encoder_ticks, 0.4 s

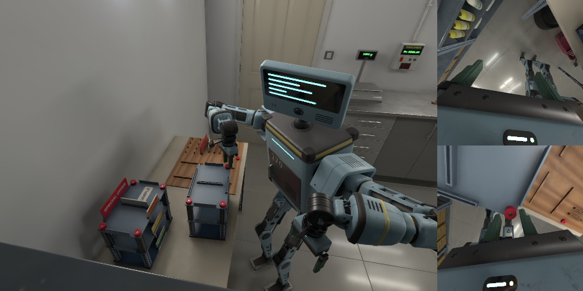R joints 108 44 -79 132 -78 98 82, 317 -160 279, 0 0 -100, 11 -99 0, 39. L joints 24 109 4 131 113 -89 40, 286 392 317, 0 0 -100, 0 -100 0, 110. Torso joints 496. Base. Camera 694 672 1032, -30 -76 -58, -93 37 0
3275,2552,1147,3546,1162,3163,2985,39,2316,3286,2088,3540,3338,1040,2501,110,496,0,0,2048

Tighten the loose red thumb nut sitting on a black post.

3232,2545,1184,3541,1150,3190,2380,39,2306,3286,2090,3539,3336,1043,2501,110,497,0,0,2048
